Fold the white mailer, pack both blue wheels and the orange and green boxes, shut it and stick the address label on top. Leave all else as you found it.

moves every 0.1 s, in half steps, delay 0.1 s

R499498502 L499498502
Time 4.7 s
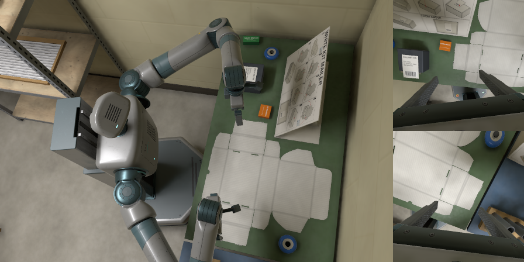C568 R465841283500600500503500400128e436812213 L490819392500600500503500400128e476789467

R499496502 L499496502
R499492502e502496501 L497492500e501496498
R497484500e502488501 L496484502e500488500
R496474502e502478501 L496476502e500480500
R496466502e502470501 L498468503e500472500
R498460503e503464502 L499460502e501466498
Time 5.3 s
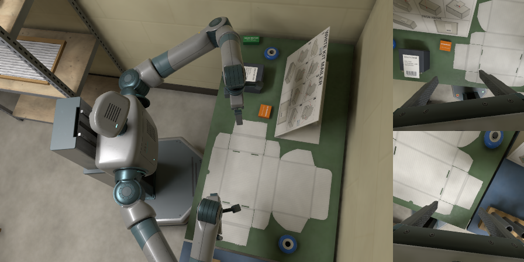C568 R465838283500600500503500400128e436808213 L490817392500600500503500400128e476786467

R499452502e505458503 L499454502e501458498
R499446502e505454503 L497446500e501452498
R499438502e505448503 L496438502e501446498
R498438503e503446502 L496438502e501446498
R498438503e503444502 L498440503e501444498
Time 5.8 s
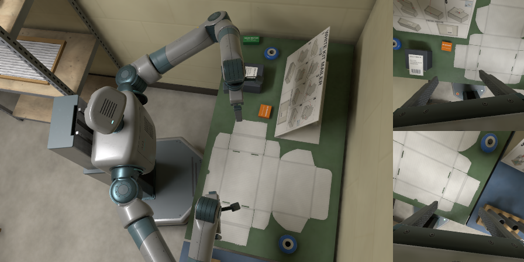C568 R465829283500600500503500400128e437800213 L490807392500600500503500400128e476778467

R496440502e503444502 L499442502e500446500
R497446500e502450501 L499446502e500450500
R497450500e502454501 L497452500e500454500
R499454502e502456501 L497454500e501456498
R499450502e503454502 L498452503e501456498
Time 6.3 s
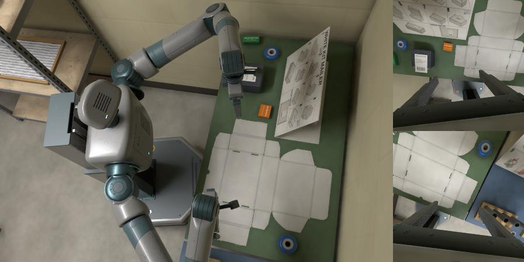C568 R465816283500600500503500400128e437787213 L490795392500600500503500400128e476764466

R498450503e503454502 L498450503e501456498
R498452503e502456501 L498454503e502458501
R498450503e502452501 L496450502e502454501
R499446502e502448501 L497446500e501448498
R497444500e502448501 L497444500e501448498
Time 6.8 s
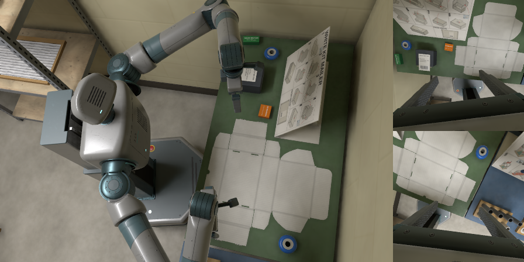C568 R465806283500600500503500400128e437776213 L490784392500600500503500400128e476754467

R497442500e503448502 L499444502e501448498
R496444502e503448502 L498444503e500450500
R498450503e503452502 L498450503e500454500
R498454503e503458502 L498454503e500458500
R499452502e503458502 L496454502e501458498
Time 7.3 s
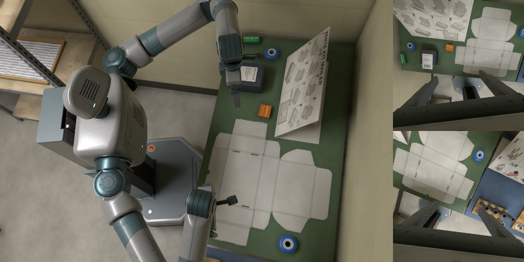C568 R465795283500600500503500400128e437765213 L490773392500600500503500400128e476743466

R499450502e503456502 L497450500e501456498
R496452502e503456502 L496452502e501456498
R496456502e502458501 L498456503e502460501
R496450502e502454501 L498452503e502456501
R498444503e503448502 L498446503e501450498
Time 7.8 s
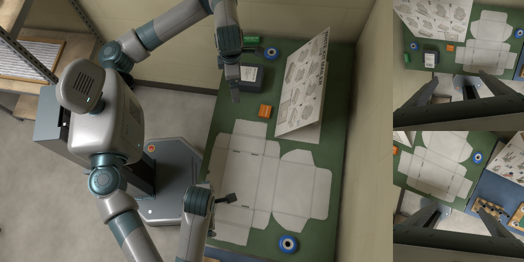C568 R465786283500600500503500400128e437758213 L490764392500600500503500400128e476735466

R498444503e503448502 L497444500e501448498
R498444503e503448502 L496444502e501448498
R499442502e503446502 L497442500e501446498
R499444502e502448501 L498446503e500450500
R496448502e503452502 L498450503e500454500
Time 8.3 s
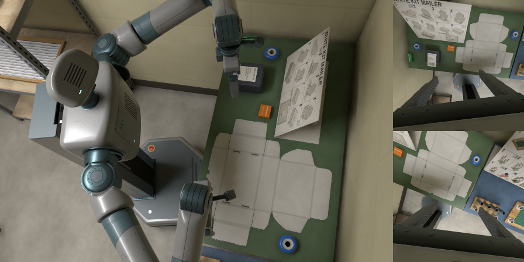C568 R465775283500600500503500400128e437746213 L490753392500600500503500400128e476724466

R496452502e503456502 L498454503e500458500
R496456502e503460502 L496456502e501460498
R498458503e503460502 L496456502e501460498
R498454503e503460502 L496454502e501460498
R499454502e503458502 L498456503e501460498
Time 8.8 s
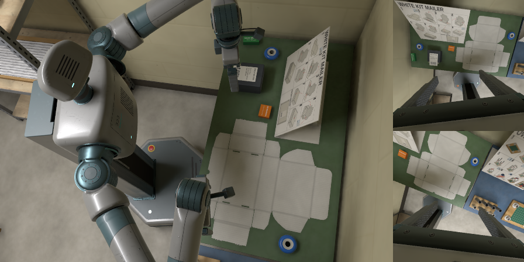C568 R465764283500600500503500400128e437734213 L490742392500600500503500400128e476712466

R499456502e503460502 L498456503e501460498
R496456502e502460501 L498458503e501460498
R496456502e503460502 L497456500e501460498
R496456502e503460502 L497458500e501462498
R498458503e503462502 L496458502e501464498
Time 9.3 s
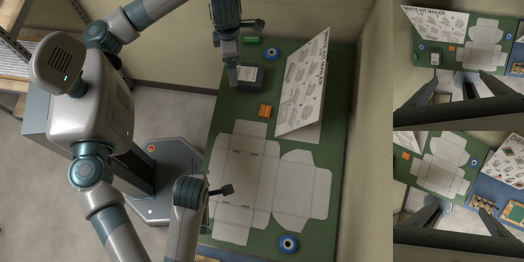C568 R465755283500600500503500400128e437725213 L491733392500600500503500400128e476703466

R498458503e503464502 L498460503e503464500
R498454503e503458502 L498456503e502458501
R498454503e500454500 L498454503e502454501
R496456502e498452499 L496456502e502456501
R496464502e498462499 L496464502e502466501
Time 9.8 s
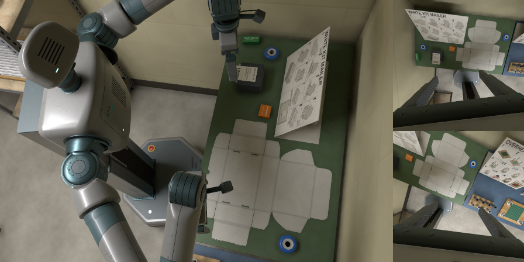C568 R465747283500600500503500400128e437718213 L491725392500600500503500400128e476696467

R497472500e502472501 L496472502e501472498
R499480502e503484502 L498480503
hold
R498492503
hold
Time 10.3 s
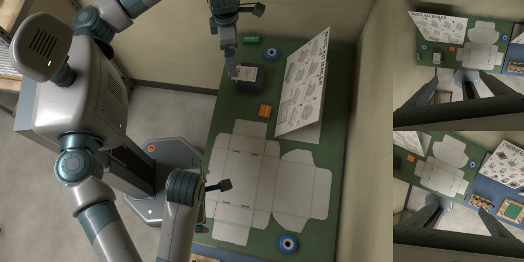C568 R465742283500600500503500400128e436712213 L491720392500600500503500400128e476690467

hold
B497498500
B489494501
B480489502
L488494496 B479489502
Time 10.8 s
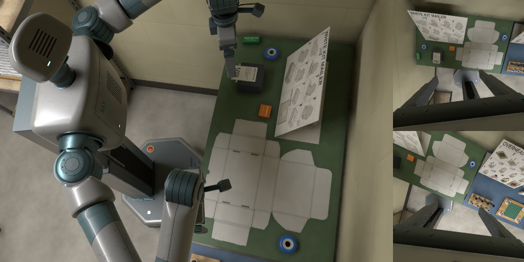C568 R462742282500600500503500400128e433712211 L488720391499600500503500400128e471689465

B487493500
hold
hold
hold
hold
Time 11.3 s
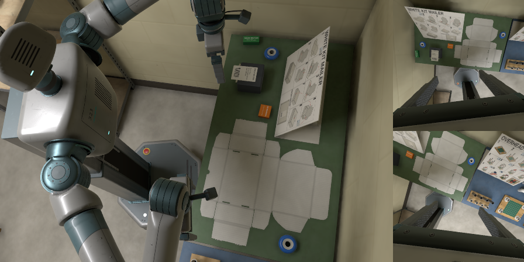C568 R458741279500600500503500400128e430712209 L483720388500600500503500400128e468690463

hold
hold
hold
hold
hold
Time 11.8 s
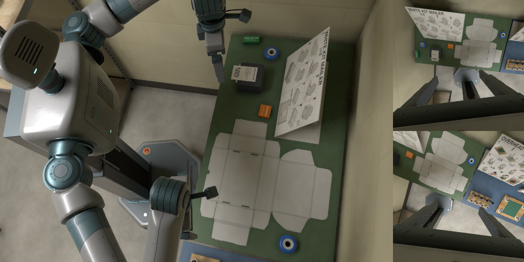C568 R457741279500600500503500400128e429712209 L482719388500600500503500400128e468689463

hold
hold
hold
R498510513508514506500e493496495 L498512499491508499500e493506517
R502524528518530516500e486490492 L505528496482516497500e484516540
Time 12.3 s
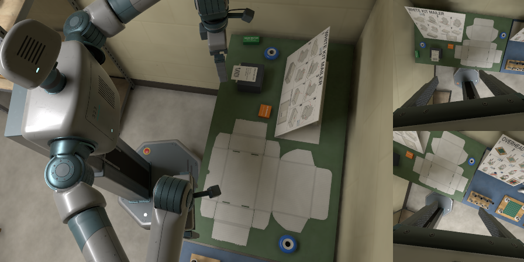C568 R458742280499600501502501400128e429711209 L483720388500600499502499400128e468689464

R512540545527550527500e483496490 L516550499475526494500e473524562
R518548557532562535500e484512491 L522560501467530491500e468544573
R523554561534570542500 L523564502464532489500e466566574
R524556559533572543500 L523564499462532488500
R522556555532572545500 L521562498464532484500
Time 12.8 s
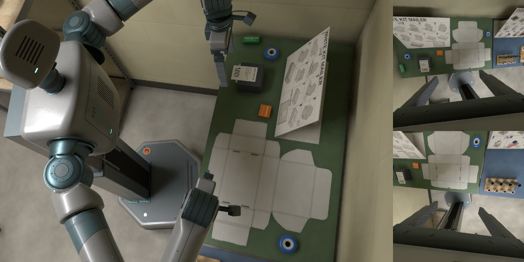C568 R462751289482595524462516409128e426712207 L487731388502598479483480404128e463696475

R523554551531572547500 L520560497467530481500
R522554548530572551500 L518558498469526478500e461598551
R525552545529570553500 L517558500470524476500e457600546
R523552543528568554500e481548496 L519558501470520476500e453594542
R527550541528566554500 L520558502473518476500
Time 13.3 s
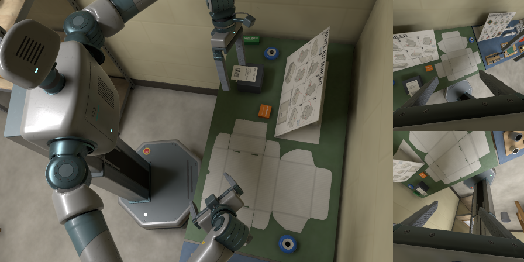C568 R468764300471575560414507450128e422723206 L492746386509588453457461418128e454720489

R526550539529564555500 L520560502474516474500
R530546537529564555500 L522560501477514474500
R530544534531562557500 L521562498478510472500
R533542533531562557500 L523562499481508472500
R538540530531562557500 L522564501484504471500
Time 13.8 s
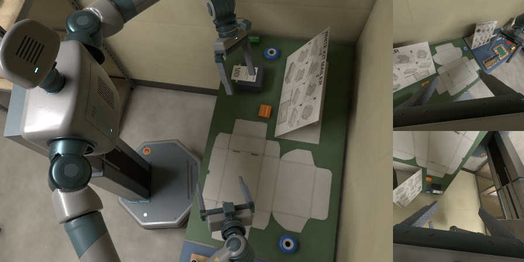C568 R474773307478550584403478488128e417731205 L497758386518577439443458429128e445732496

R542538527531562557500 L523566499485504472500
R546538525531562557500 L521570498487500473500
R548540522531562557500 L521572498490498473500
R553540518531562557500 L521574495493496473500
R554540517531562557500 L521576495494496474500
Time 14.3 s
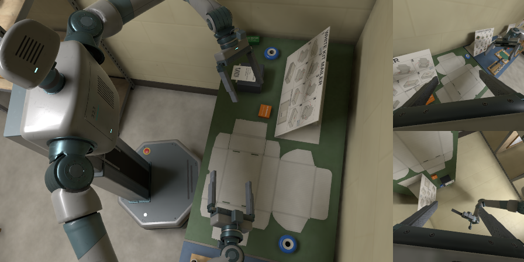C568 R485783313508522597427435521128e410741205 L503774385533565431434464434128e433748500

R556542515530560558500e480544508 L519578494499496474500
R555544512530560558500e480546510 L519578491500494476500
R552546510529560560500 L517578487502492477500
R550548509529558560500 L516578484502492480500
R546552508530558561500 L513576482506490482500
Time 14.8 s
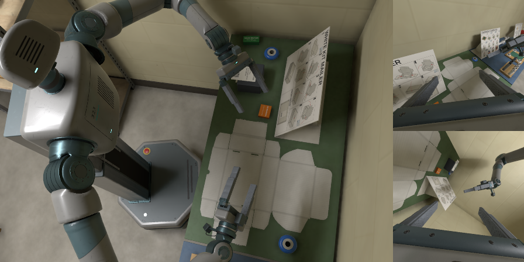C568 R496792315540512591468409526128e406749207 L507790383545558432431475432128e427758498

R541552507531556564500 L513574482507490483500
R537554507531554564500 L516572482509488484500
R534552504531554564500 L518572481510488485500
R529554504532552565500 L520570480511486488500
R526552501532552565500 L523568482511484491500
